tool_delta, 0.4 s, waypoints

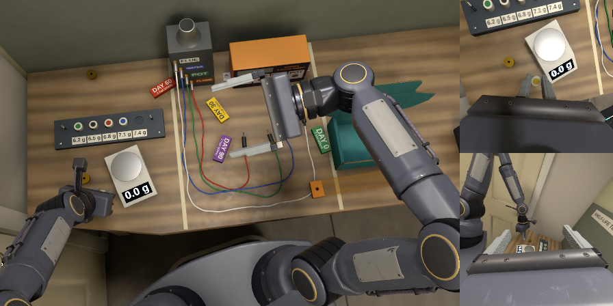R -3 734 268, -96 17 -21, -26 -42 87, 110. L -307 1052 198, 7 93 35, 98 0 -20, 21. Base. Camera 1965, 0 96 27, 100 0 0

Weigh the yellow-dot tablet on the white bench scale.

R499501500 L573525528496499511497 B500500500
